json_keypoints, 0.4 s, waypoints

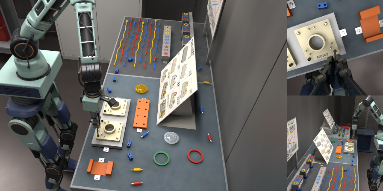R 362 -200 133, -1 0 -100, -5 -100 0, 4. Base. Camera 589 -889 1001, -4 71 -70, 99 9 4
{"arm": {"points": [362.6, -199.4, 252.7, 362.2, -187.7, 132.6, 360.9, -211.4, 132.7]}, "base": [0.0, 0.0, 0.000]}

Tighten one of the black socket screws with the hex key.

{"arm": {"points": [362.2, -199.3, 262.7, 359.0, -189.9, 142.7, 364.3, -209.2, 142.7]}, "base": [-0.1, -0.1, 0.000]}
